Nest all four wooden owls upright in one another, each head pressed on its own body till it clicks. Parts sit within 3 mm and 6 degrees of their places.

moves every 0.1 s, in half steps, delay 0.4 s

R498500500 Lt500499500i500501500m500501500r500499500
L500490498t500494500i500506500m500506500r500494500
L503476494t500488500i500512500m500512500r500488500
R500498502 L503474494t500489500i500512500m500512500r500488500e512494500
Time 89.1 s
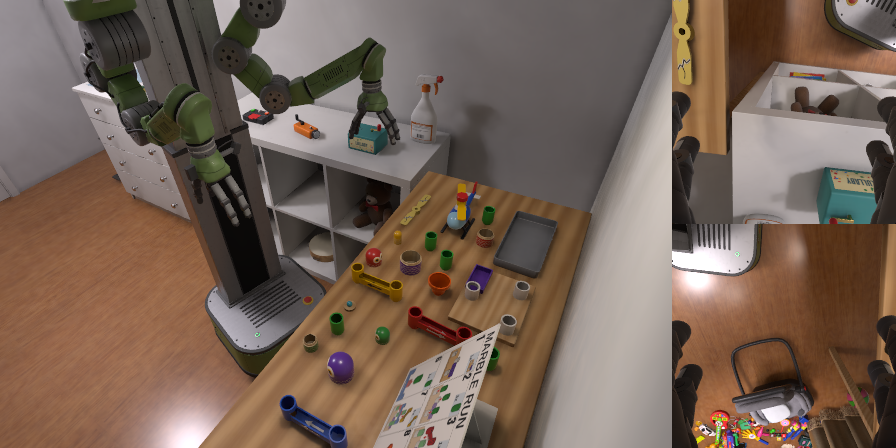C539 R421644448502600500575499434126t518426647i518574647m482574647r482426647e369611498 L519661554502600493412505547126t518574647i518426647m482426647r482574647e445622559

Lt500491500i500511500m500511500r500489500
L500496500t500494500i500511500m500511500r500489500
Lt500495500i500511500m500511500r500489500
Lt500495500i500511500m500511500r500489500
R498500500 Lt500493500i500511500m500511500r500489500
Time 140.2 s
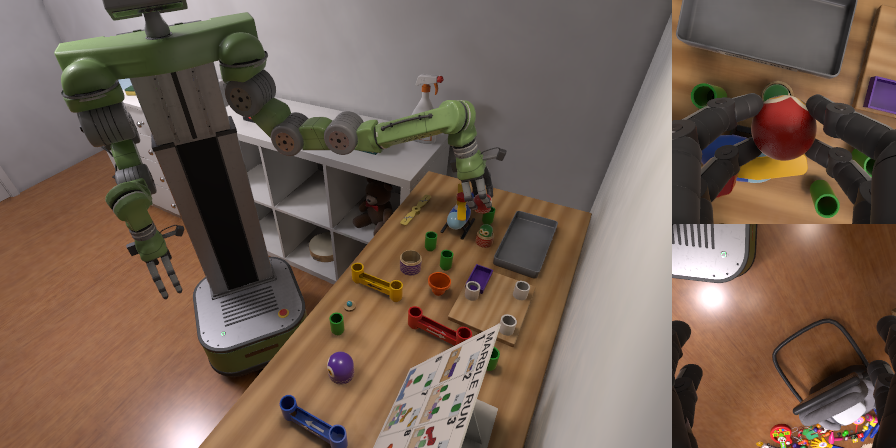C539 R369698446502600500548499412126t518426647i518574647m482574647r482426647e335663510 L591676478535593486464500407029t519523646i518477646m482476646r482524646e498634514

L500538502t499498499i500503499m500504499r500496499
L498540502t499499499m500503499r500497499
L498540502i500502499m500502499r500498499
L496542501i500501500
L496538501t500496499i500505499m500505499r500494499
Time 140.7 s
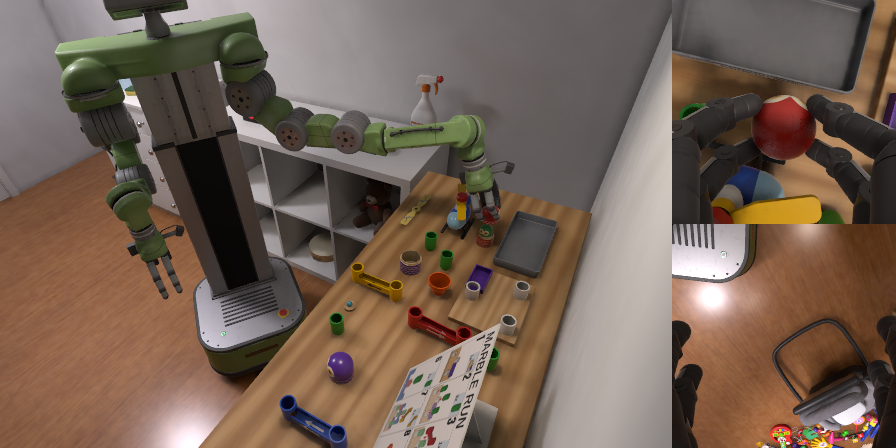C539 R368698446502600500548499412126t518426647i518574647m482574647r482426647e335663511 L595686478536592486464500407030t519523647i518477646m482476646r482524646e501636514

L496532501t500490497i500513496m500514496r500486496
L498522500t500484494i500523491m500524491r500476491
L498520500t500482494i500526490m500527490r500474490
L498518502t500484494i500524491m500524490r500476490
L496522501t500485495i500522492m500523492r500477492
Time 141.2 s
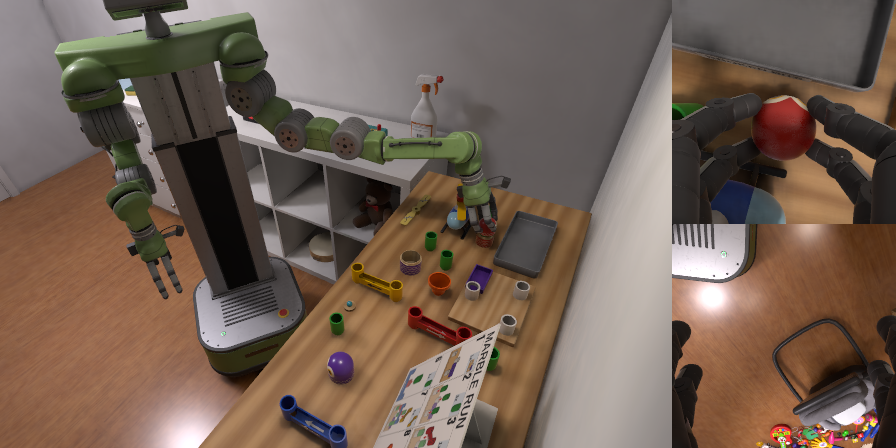C539 R369698446502600500548499412126t518426647i518574647m482574647r482426647e335663510 L595696478536592486464500407030t518522646i518477646m482476646r482523646e500640514

L498528502t499487495i500521493m500521492r500479492
L498528502i500520493m500521493r500480493
Li500519493m500520493
Li500520493
Lm500521493
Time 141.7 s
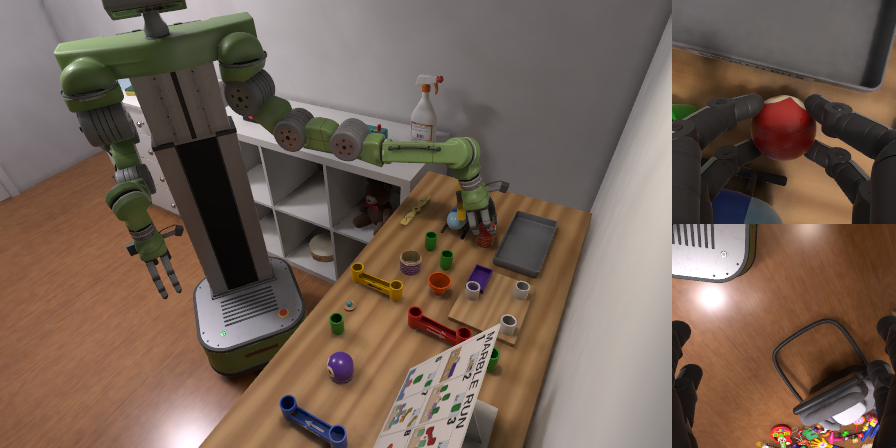C539 R368698446502600499548498412126t518426647i518574647m482574647r482426647e335663510 L595699477537592486464500407027t519521646i518478646m482477646r482523646e500641514

L496524501i500521492r500479493
L496512501
L498496502501500504500
L498476502
L498450502
L496418501500500500500e504470499
L494400501e507458497
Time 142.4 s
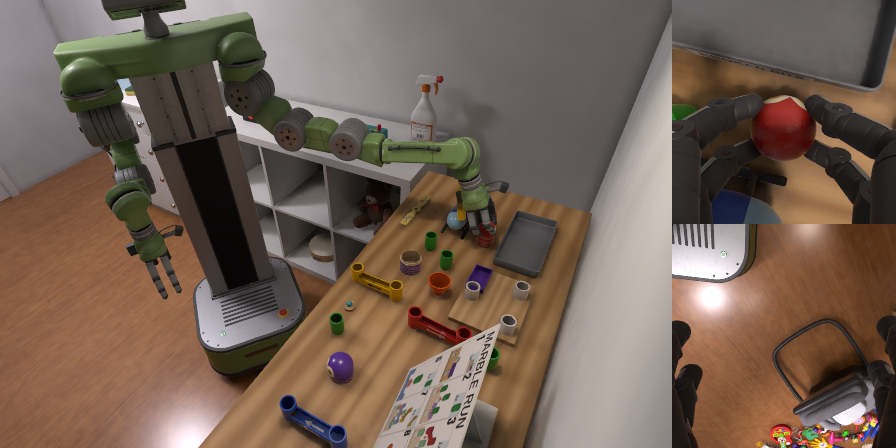C539 R368698446502600500548499412126t518426647i518574647m482574647r482426647e335663510 L595699477536592486464500407027t519521646i518478646m482477646r482523646e500640514

L492392499e507454495
L487398492500504500500e505458495
L461424474500510500500i500520493r500480493
L436454454500514502500
L418480441500518502500
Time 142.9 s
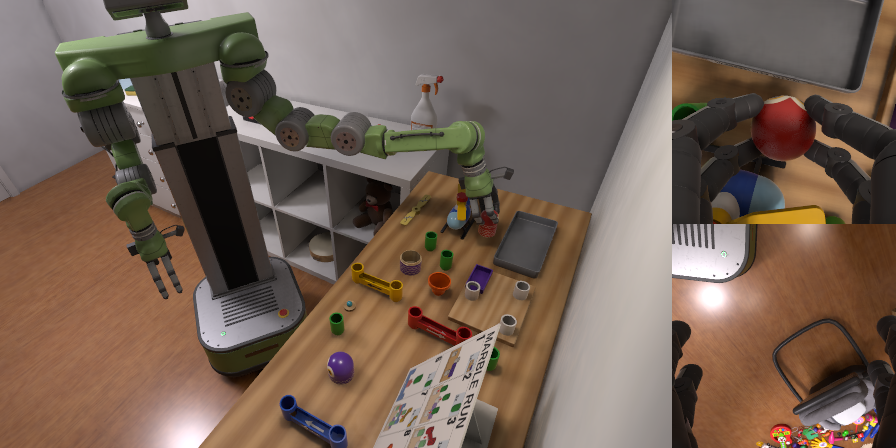C539 R368698446502600499548499412126t518426647i518574647m482574647r482426647e335663511 L594679477535593487464500407027t519521646i518478646m482477646r482522646e501632513

L414492439500520500500
L410502436500520500500
L412504437500520502500
L412506437502520502500
L416514439500520502500
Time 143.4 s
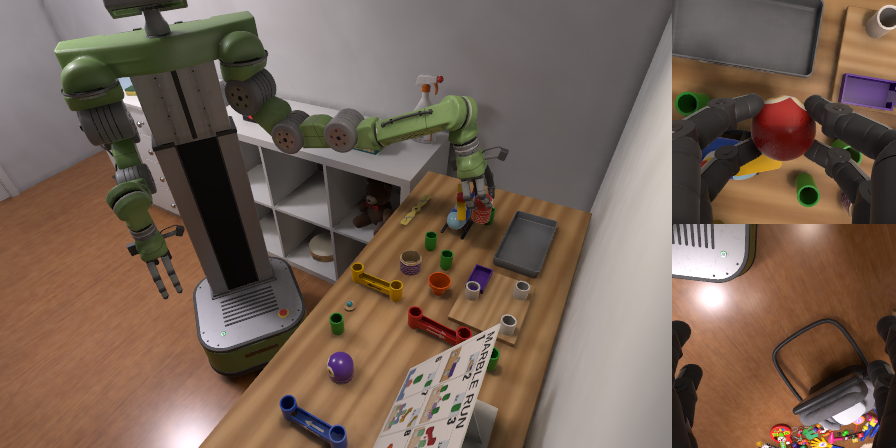C539 R368698446502600500548499412126t518426647i518574647m482574647r482426647e335663511 L581668467533593483454500411027t519521646i518478646m482477646r482523646e493634510

L429536449500514502500
L445554462500508500500
L463552474500504500500
L480538487
L490520497500500502500
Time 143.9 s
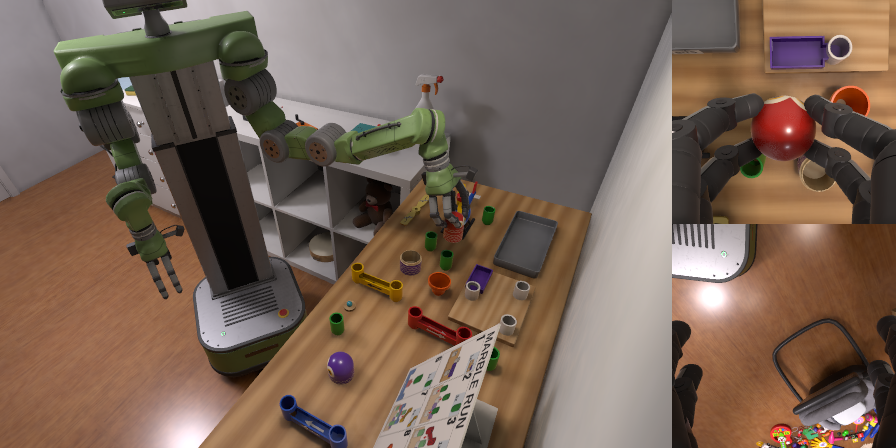C539 R368698446502600500548499412126t518426647i518574647m482574647r482426647e335663510 L560671451530593477440500420027t519521646i518478646m482477646r482523646e481642506

hold
hold
Lt500488496i500519493m500520493
hold
hold
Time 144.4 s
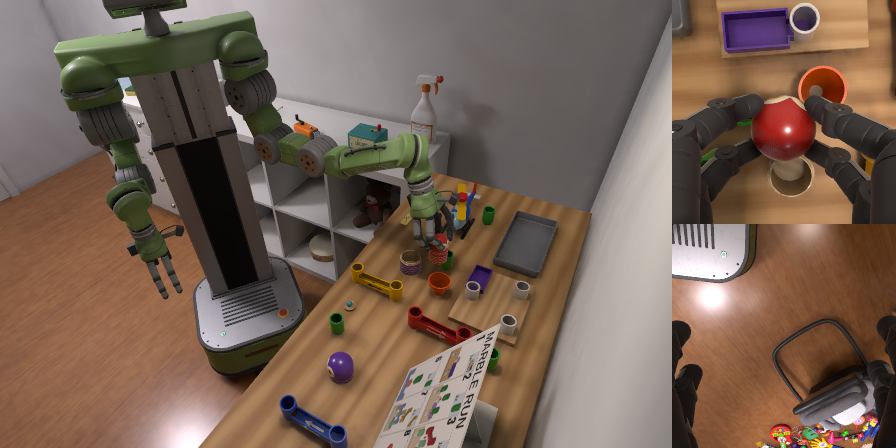C539 R369698446502600500548499412126t518426647i518574647m482574647r482426647e335663511 L553681446529593477438500422027t519521646i518478646m482477646r482523646e477647505

L482496510
L465498519e475524517
L447500529e462534523
L440500534
L442502534
L450506527
L467518515
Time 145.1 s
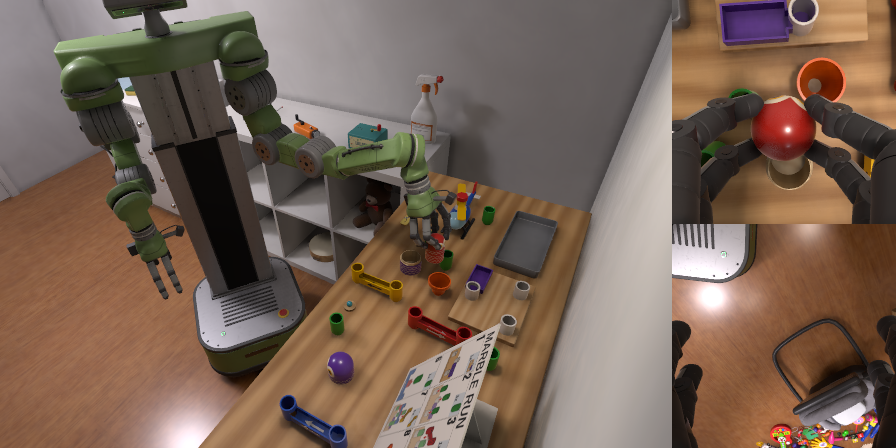C539 R369698446502600500548499412126t518426647i518574647m482574647r482426647e335663511 L549681449529593477438500422027t519521646i518478646m482477646r482523646e472651508

L485526508
L495526503
L500520502
L498522502
L498526502
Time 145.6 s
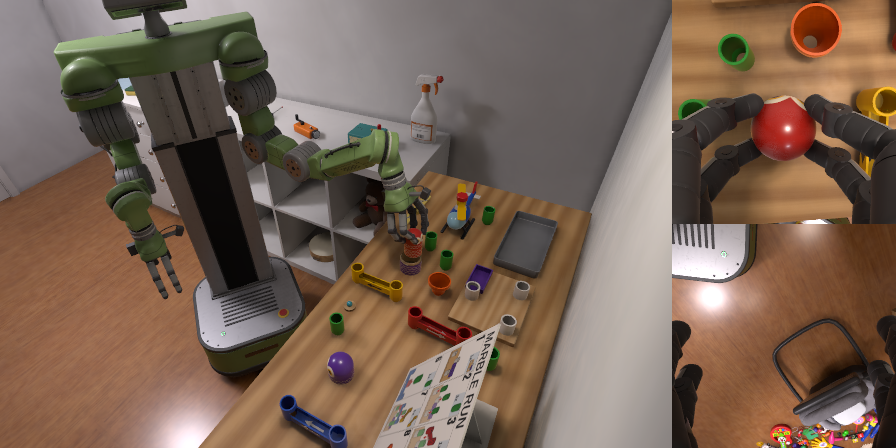C539 R368698446502600500548499412126t518426647i518574647m482574647r482426647e335663510 L537685455529593477438500422027t519521646i518478646m482477646r482523646e464657514

L498530502
L498532500
L498532500
L498528502
L498514502
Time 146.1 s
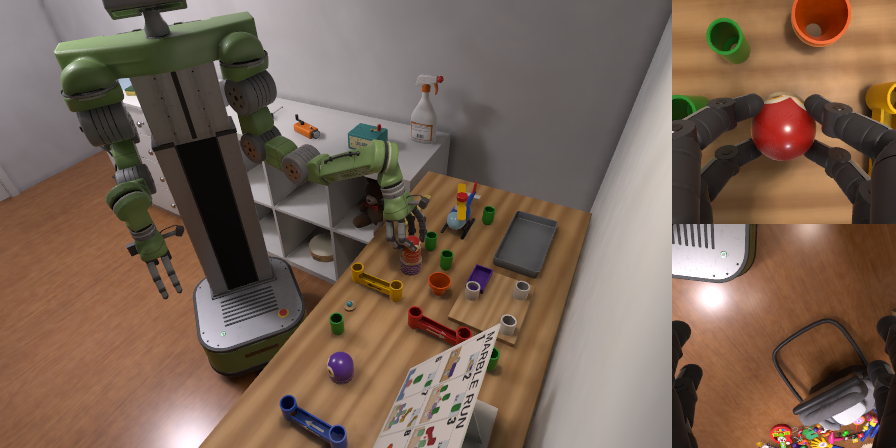C539 R368698446502600500548499412126t518426647i518574647m482574647r482426647e335663510 L538691455529593477438500422027t519521646i518478646m482477646r482523646e463660515

L498504502
hold
hold
Lt500491497i500514496m500515495r500485495
Lt500497499i500505499m500505499r500495499
